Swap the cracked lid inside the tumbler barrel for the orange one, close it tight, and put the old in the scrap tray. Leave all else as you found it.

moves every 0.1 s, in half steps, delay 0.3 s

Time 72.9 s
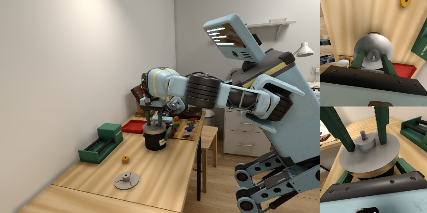C519 R489606452462535414408500540103e566584551 L491593455500600500409500540054e533536390

L500474500500492500500
L497450497500482500494
L483450484500474500500
L463464467500470500500e502494499
L445486447499468498500e500508494
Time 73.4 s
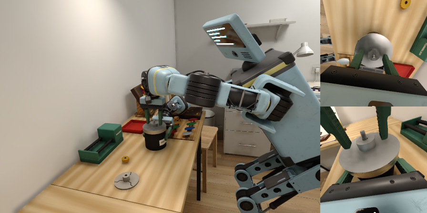C519 R489606452462535414408500540103e566584552 L491589454499600500407499536053e533535390

L434504436500466500500
L428512431500466500500
L428512431500466500500
L431516432500466500500
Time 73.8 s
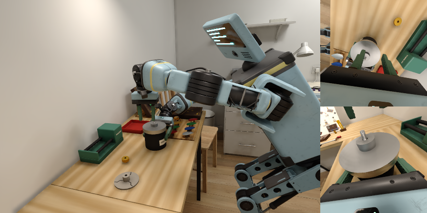C519 R489606452462535414408500540103e566584551 L481583446500600500401500514048e534533390

L434522436500466500500
L445538447498466501500
L461558465499466502500
L478578481499466502500
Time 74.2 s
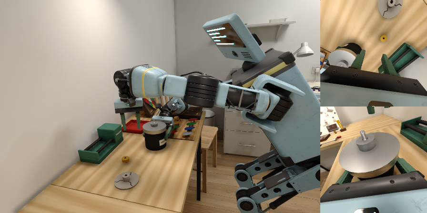C519 R489606452462535414408500540103e566584551 L466586431501600500401501487048e532536391

L490586493500468500500
L498574499500476500500
L500554500500486500500
L501528502500494500500
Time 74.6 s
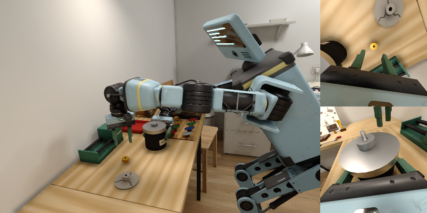C519 R489606452462535414408500540103e566584552 L458600424500600500407500462048e530543394

L501510502
hold
hold
hold
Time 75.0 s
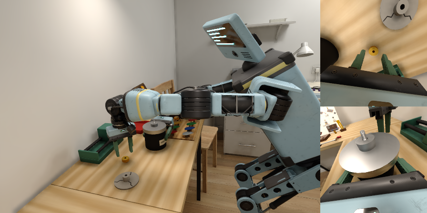C519 R489606452462535414408500540103e566584552 L458610424501600500412500453048e529548393

L498518501
L498536501501500502500
L501538502
L500528500
L500518500
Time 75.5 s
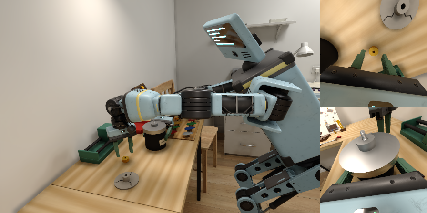C519 R489606452462535414408500540103e566584551 L458611424501600500411500453048e529548393

L500510500
hold
hold
L498500501500500500460
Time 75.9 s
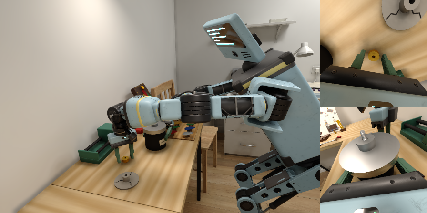C519 R489606452462535414408500540103e566584551 L458618424500600500411500454048e528551393

L498500501500500500460
L500500500500500500460
hold
hold
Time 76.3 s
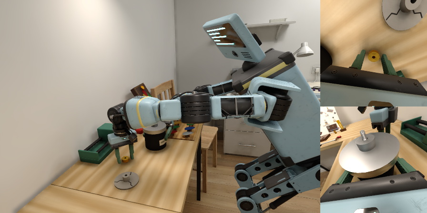C519 R489606452462535414408500540103e566584551 L458618424500600500411500453040e528551393

hold
L500470500500492500500
L500438500500482500500
L501414502500474500500e506468500
L503404503499470498500
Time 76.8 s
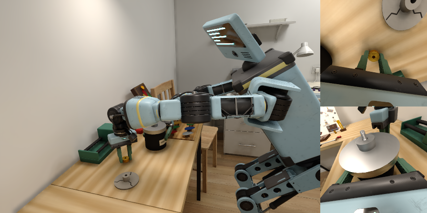C519 R489606452462535414408500540103e566584551 L458618424500600500411500453030e528551393

L511404509499468498500
L521408521500466500500
L532420532500464500500
L543436542500464500500
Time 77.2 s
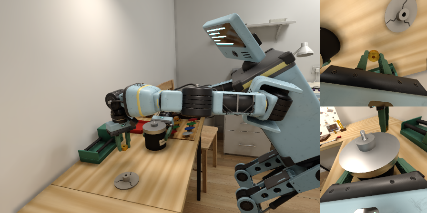C519 R489606452462535414408500540103e566584551 L459601424500600500421500438030e529544393

L555454555500464500500
L564468565500464500500
L569480568501466498500
L572486571501468498500
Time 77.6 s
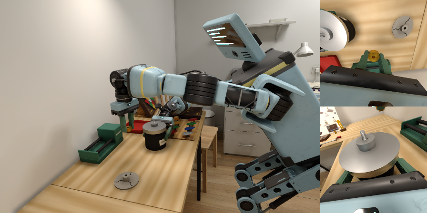C519 R489606452462535414408500540103e566584551 L465583431499600500441500419030e532535392

L570490570500468500500e507482504
L564498565500470500500
L541520540502476499500
L515538516502482499500
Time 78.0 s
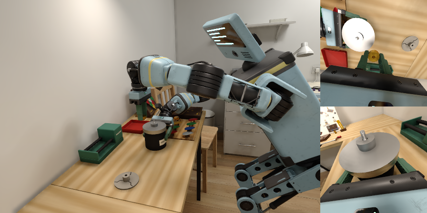C519 R489606452462535414408500540103e566584551 L481578445500600500464500407030e536528391

L501532502
hold
L500502500500500500500
hold
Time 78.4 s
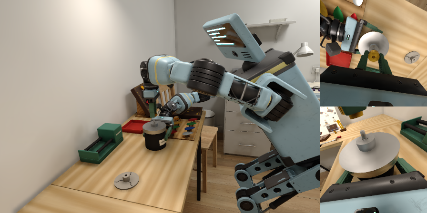C519 R489606452462535414408500540103e566584551 L490582455500600500482500402030e536527392

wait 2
L500502500
L500506500
L498508501
L498510501
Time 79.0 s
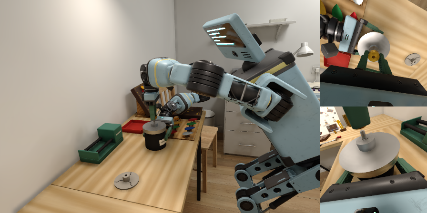C519 R489606452462535414408500540103e566584551 L490583455500600500483500402030e536528392

L500510500
L500510500
L500508500
L500506500
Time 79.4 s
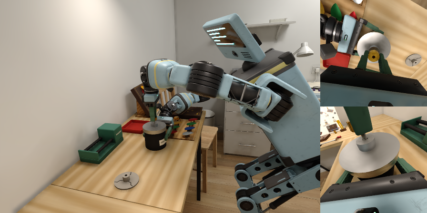C519 R489606452462535414408500540103e566584551 L490585455500600500483500402030e535528392

L500504500
hold
hold
L498502499500540500500
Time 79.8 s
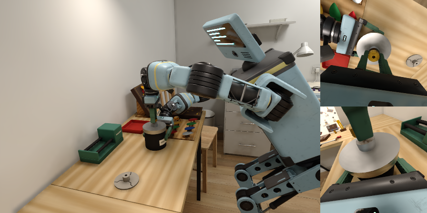C519 R489606452462535414408500540103e566584551 L490587455500600500483500402030e535529392

L498502499500582500500
L498502499500598500500e493520496
L498502499500600500500
L498502499500600500500
L498502499498600501500
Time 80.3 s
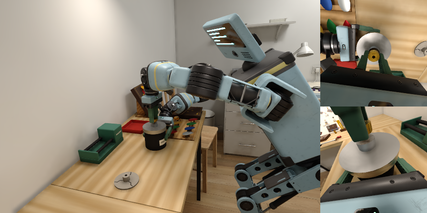C519 R489606452462535414408500540103e566584551 L490587455500600500446500416030e535530391

L498502499498600501500
L498502499500598500500e495516497
R500500500 L498502499500598500500
L498502499498600501500
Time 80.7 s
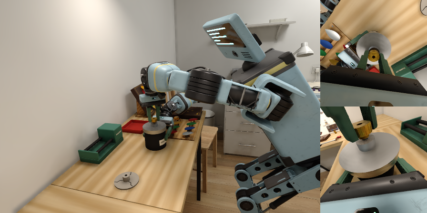C519 R489606452462535414408500540103e566584551 L490587455500600500403500476030e534533391

L498502499498600501500
L498502499498598501500e496514499
L498502499498598501500
L498502499498600501500
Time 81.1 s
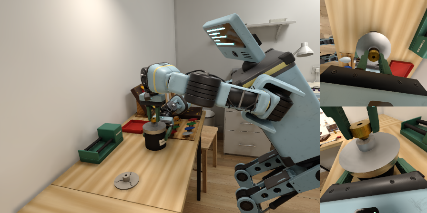C519 R489606452462535414408500540103e566584552 L491587455500600501413500549030e533535390

L498502499498600501500
L496502499498600501500e496516499
L496502499498600501500
L496502499498600501500
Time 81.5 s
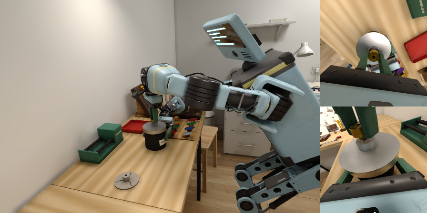C519 R489606452462535414408500540103e566584552 L491587455500600501470500595030e532537390

L496502499498598501500
L496504499500592500511
L496504499501558502500
hold
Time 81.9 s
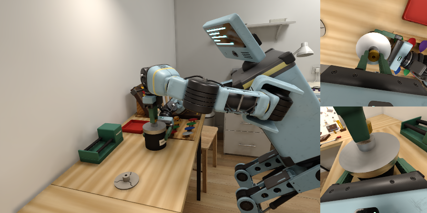C519 R489606452462535414409500540103e566584551 L491587455501600500543499590030e532540390

L500500500498504501500
L502498499498494501500
L501498502500454500500e501502498
L500500500502412499500
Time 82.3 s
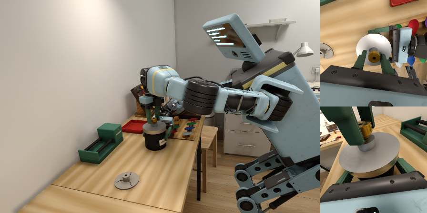C519 R489606452462535414409500540103e566584552 L490588455500600500571500570041e532540390

L500500500500394500500
L501498502500392500500e502490501
L501498502500392500500
L500500500500392500500
